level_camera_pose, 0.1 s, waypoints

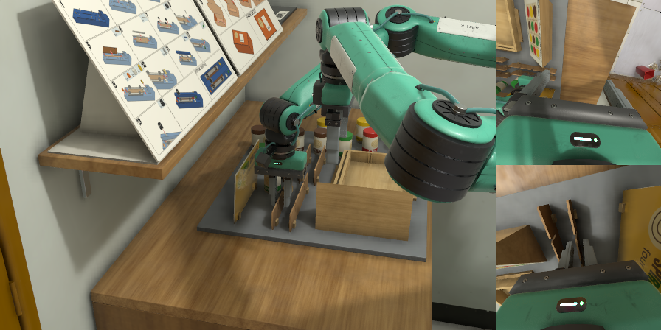R 61 678 1184, 0 100 0, -96 0 28, 20. L 153 444 981, 0 100 0, -27 0 -96, 110. Base. Camera 723, -1 44 90, 100 2 0
R515669546500600500404500528020 L538611495500600500473500404110 B500500500

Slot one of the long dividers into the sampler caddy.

R515671546500600500404500527020 B500499500
